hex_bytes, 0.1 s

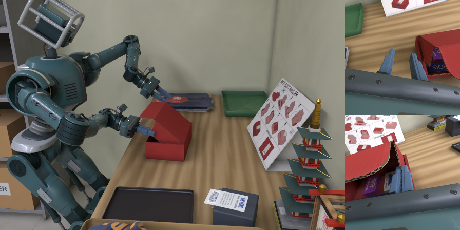R -87 505 1155, 95 23 -22, -24 5 -97, 2. L -33 448 1438, 82 54 -17, -39 31 -87, 33. Base. Camera 617, 0 35 94, 100 1 0

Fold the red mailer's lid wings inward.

800800800800800800FF188E8177567AB7A29BDADB800800800
